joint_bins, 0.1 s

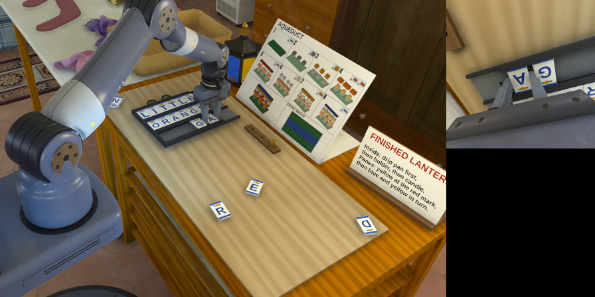R joints -13 67 55 0 58 109, 636 128 32, -1 -1 -100, -99 11 1, 34. Torso joints 539. Base. Camera -189 -713 878, 56 53 -64, 72 -69 6

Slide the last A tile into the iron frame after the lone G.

128 128 129 128 128 128 114 128 128 128 128
